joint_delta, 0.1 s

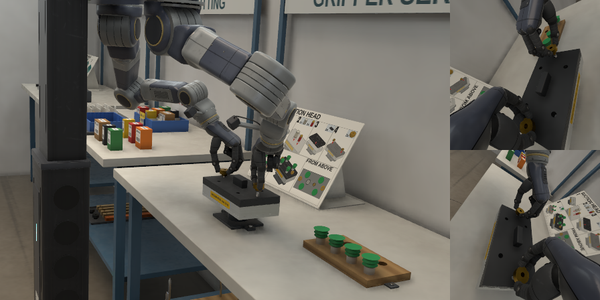R joints 74 72 -119 112 81 -39 -32, 355 -158 138, 0 0 -100, 38 93 0, 22, tips 15 27 124, 24 63 126, 6 64 125, -10 43 56, -22 42 51. L joints 57 45 -116 117 21 -60 32, 353 33 128, 0 0 -100, -74 67 0, 20, tips 15 -27 124, 23 -61 125, 6 -64 125, -10 -43 56, -22 -41 51. Torso joints 730. Base. Camera -358 -1336 514, 45 87 -21, 89 -45 6

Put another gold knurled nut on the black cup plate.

R499500501500500500501485t501514497i498491497m500493497r500500500l500500500 L502501498498500503499485t500486496i499506498m500510496r500501500l500500500 B500500500
